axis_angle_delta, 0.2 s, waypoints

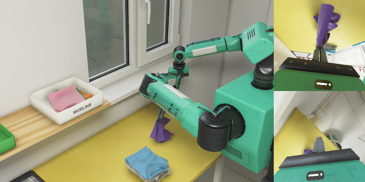R 681 -257 957, 0 1 -100, -49 -87 -1, 0. L 581 -16 906, -21 62 -75, -96 -26 5, 4. Base. Camera -458 1077 1907, 65 -58 -49, -67 -75 0

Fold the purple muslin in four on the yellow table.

right position: 0.0 0.0 0.0; gripper: 0.0
left position: -0.2 -0.3 0.5; rotation: 0.31 -0.07 -0.95 3.7; gripper: 0.5
base: 0.0 0.0 0.0
